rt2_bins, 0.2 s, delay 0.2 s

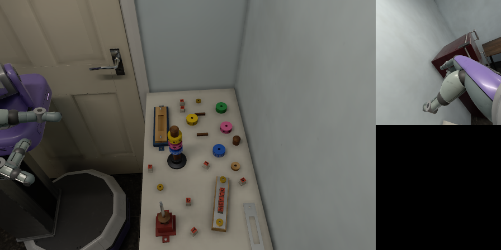R 420 -506 675, 97 -10 -24, -7 -99 10, 66, tips 15 -10 122, 16 103 119, 6 39 93, -9 33 83, -20 34 77. Base. Camera 590 -755 982, 8 63 -77, 99 -15 -2

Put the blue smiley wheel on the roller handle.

0 139 139 123 129 131 128 103 128 133 128 127 123 129 128 128 128 128 128 127 128 128 126 128 128 128
